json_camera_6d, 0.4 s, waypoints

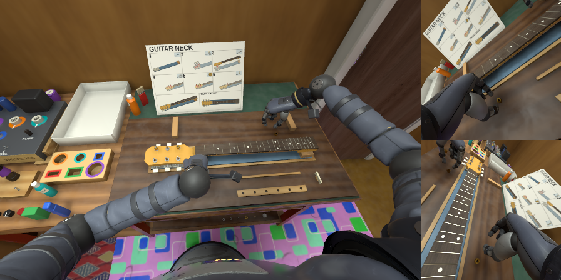R 244 -62 728, 0 59 81, -96 -22 16, 11, tips 15 28 124, 15 65 125, 7 43 74, -10 40 66, -22 39 60. L -28 126 637, 0 59 81, 7 81 -59, 11, tips 15 -28 124, 15 -66 125, 6 -44 74, -10 -41 66, -21 -39 59. Base. Head -9 54. Camera 1492, 0 -59 -81
{"right": {"position": [0.244, -0.062, 0.728], "rotation": [-0.268, 0.777, -0.570, -0.963, -0.218, 0.156], "gripper": 0.011, "thumb": [0.015, 0.028, 0.124], "index": [0.015, 0.065, 0.125], "middle": [0.007, 0.043, 0.074], "ring": [-0.010, 0.040, 0.066], "little": [-0.022, 0.039, 0.060]}, "left": {"position": [-0.028, 0.126, 0.637], "rotation": [0.998, -0.056, 0.041, 0.070, 0.808, -0.585], "gripper": 0.011, "thumb": [0.015, -0.028, 0.124], "index": [0.015, -0.066, 0.125], "middle": [0.006, -0.044, 0.074], "ring": [-0.010, -0.041, 0.066], "little": [-0.021, -0.039, 0.059]}, "base": [0.000, 0.000, 0.000], "head": [-0.157, 0.943]}

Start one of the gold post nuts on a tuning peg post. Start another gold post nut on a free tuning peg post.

{"right": {"position": [0.289, -0.052, 0.760], "rotation": [-0.081, 0.808, -0.583, -0.997, -0.067, 0.047], "gripper": 0.011, "thumb": [0.015, 0.028, 0.124], "index": [0.015, 0.065, 0.125], "middle": [0.007, 0.043, 0.074], "ring": [-0.010, 0.040, 0.065], "little": [-0.021, 0.039, 0.060]}, "left": {"position": [-0.028, 0.126, 0.637], "rotation": [0.998, -0.056, 0.040, 0.069, 0.808, -0.586], "gripper": 0.012, "thumb": [0.015, -0.028, 0.124], "index": [0.015, -0.066, 0.125], "middle": [0.006, -0.044, 0.075], "ring": [-0.010, -0.040, 0.065], "little": [-0.021, -0.039, 0.059]}, "base": [0.000, 0.000, 0.000], "head": [-0.156, 0.943]}
